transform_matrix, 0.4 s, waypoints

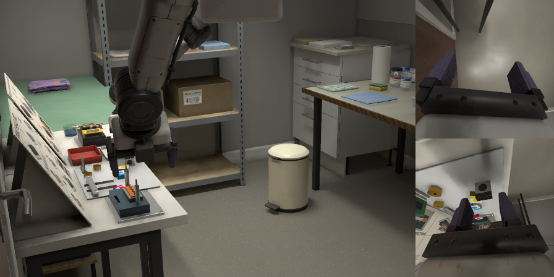R 385 -317 70, -15 35 -92, -92 -40 0, 48. L 182 395 274, 12 -54 -83, -96 -29 5, 94. Base. Camera -18 1306 601, 8 -95 -30, -100 -7 -4
right matrix: 0.369 -0.917 -0.152 0.385 -0.847 -0.399 0.352 -0.317 -0.383 -0.001 -0.924 0.070; gripper: 0.048
left matrix: 0.269 -0.956 0.120 0.182 -0.792 -0.290 -0.538 0.395 0.549 0.050 -0.835 0.274; gripper: 0.094
base: 0.000 0.000 0.000

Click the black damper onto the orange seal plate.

right matrix: 0.396 -0.904 -0.163 0.387 -0.839 -0.428 0.336 -0.315 -0.373 0.004 -0.928 0.033
left matrix: 0.269 -0.956 0.120 0.182 -0.791 -0.290 -0.538 0.394 0.549 0.050 -0.834 0.274
